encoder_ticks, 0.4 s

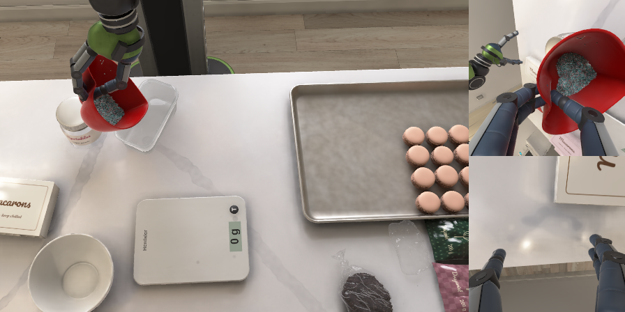R joints 18 38 40 -12 -116 -19, 569 -399 945, 0 0 -100, 100 0 0, 126, tips 0 -75 146, 12 74 147, -12 74 147. L joints -32 7 111 -12 -108 -48, 502 -69 1110, 36 -57 -74, -3 79 -62, 1, tips 0 11 144, 12 -7 146, -12 -6 146. Torso joints 813. Camera 964 164 1791, -43 3 -90, 5 100 1
2249,2475,2502,1906,733,1830,126,0,-75,146,12,74,147,-12,74,147,1679,2133,3316,1913,819,1504,1,0,11,144,12,-7,146,-12,-6,146,813

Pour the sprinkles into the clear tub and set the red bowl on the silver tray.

2249,2476,2501,1906,734,1830,126,0,-75,146,12,74,147,-12,74,147,1670,2063,3369,1953,891,1696,0,0,-8,134,12,11,137,-12,10,138,813
